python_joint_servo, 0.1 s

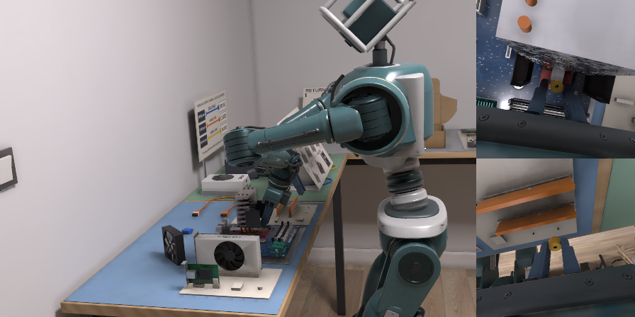R joints 75 68 -100 109 -88 87 -139, 313 -332 69, -39 0 -92, -1 -100 0, 19. L joints 79 4 -111 104 -129 79 -70, 378 -49 54, 39 -1 -92, -1 -100 0, 25. Torso joints 458. Base. Camera -23 1584 638, 27 -94 -22, -96 -26 -8
right.servo_j([1.311, 1.192, -1.744, 1.898, -1.535, 1.515, -2.432])
right.gripper.move(0.019)
left.servo_j([1.387, 0.067, -1.940, 1.823, -2.247, 1.375, -1.219])
left.gripper.move(0.025)
torso.move(0.458)
base.move(0.000, 0.000, 0.000)

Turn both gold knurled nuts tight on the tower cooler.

right.servo_j([1.348, 1.074, -1.706, 1.845, -1.481, 1.572, -2.368])
right.gripper.move(0.016)
left.servo_j([1.377, 0.066, -1.948, 1.814, -2.259, 1.365, -1.219])
torso.move(0.460)
